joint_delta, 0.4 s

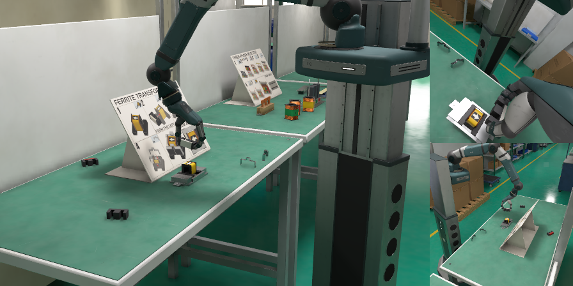R joints 52 68 83 58 -162, 316 -372 138, -7 -22 -97, -39 90 -17, 49, tips 15 13 124, 21 77 125, 4 78 125. Torso joints 871. Base. Camera 1339 932 608, -63 -73 -28, -75 66 0

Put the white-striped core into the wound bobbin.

R486636293659516485t502528494i500481496m500490498 B500500500
